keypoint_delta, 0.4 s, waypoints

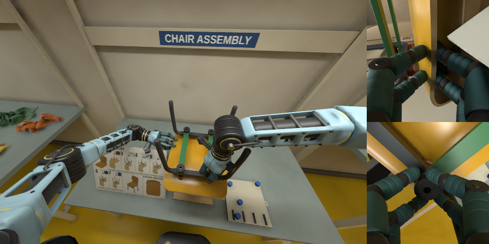R 109 447 194, 0 100 0, 77 0 63, 6, tips 19 -17 130, 19 5 128, -19 15 130, -19 -7 128. L -49 525 380, 97 17 -19, -15 98 11, 1, tips 18 10 130, 19 -7 130, -19 -7 130, -19 11 130. Base. Camera 1503, 0 70 72, 100 0 0

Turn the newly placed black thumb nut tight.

R500498500478499483521499516t500497501i500526504m500504500r500476503 L500499499500498500498507501t500475485i500531480m499533477r499459463 B500500500
